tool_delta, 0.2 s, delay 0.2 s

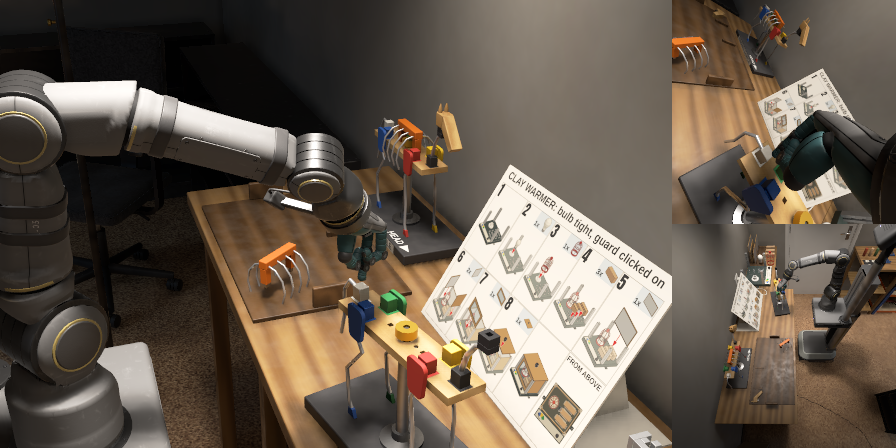R 35 528 925, 0 100 -1, 65 1 76, 0, tips 18 37 67, 15 40 105, 5 37 63. Base. Camera 761, 0 44 90, 100 0 0

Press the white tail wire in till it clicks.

R504507520499501500500t500501501i500501500m500499500
